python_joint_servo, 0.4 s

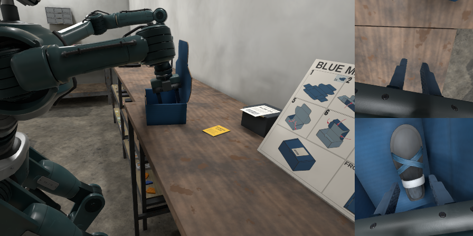R joints 101 6 -104 82 91 -79 -1, 501 23 39, 19 -6 -98, 95 -23 20, 57. L joints 115 40 -107 67 107 -96 -79, 560 303 177, 2 0 -100, -97 25 -2, 27. Torso joints 307. Base. Camera 181 -793 339, 37 85 -37, 92 -39 2
right.servo_j([1.761, 0.104, -1.815, 1.423, 1.591, -1.386, -0.017])
right.gripper.move(0.057)
left.servo_j([2.011, 0.695, -1.871, 1.171, 1.873, -1.677, -1.377])
left.gripper.move(0.027)
torso.move(0.307)
base.move(0.000, 0.000, 0.000)

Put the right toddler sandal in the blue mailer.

right.servo_j([1.922, 0.289, -1.729, 1.635, 1.700, -1.506, 0.000])
left.servo_j([2.010, 0.694, -1.872, 1.172, 1.872, -1.675, -1.375])
torso.move(0.308)
